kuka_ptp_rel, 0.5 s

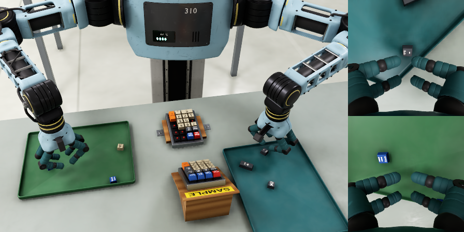R joints 90 69 -95 109 88 -80 -80, 462 -296 35, 7 5 -100, -52 86 0, 13, tips 19 -15 109, 19 15 109, -19 15 110, -19 -15 109. L joints 89 68 -97 122 -93 90 -78, 380 267 25, -9 8 -99, -68 -73 0, 14, tips 19 15 109, 19 -15 109, -19 -15 109, -19 15 109. Torso joints 658. Base. Camera 1044 -3 781, -72 -1 -70, -1 100 0

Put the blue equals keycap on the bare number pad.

R: PTP_REL {A1 -1.12, A2 0.67, A3 0.46, A4 -2.92, A5 0.33, A6 0.50, A7 -4.43}
R: GRIP(13.5)
L: GRIP(14.0)
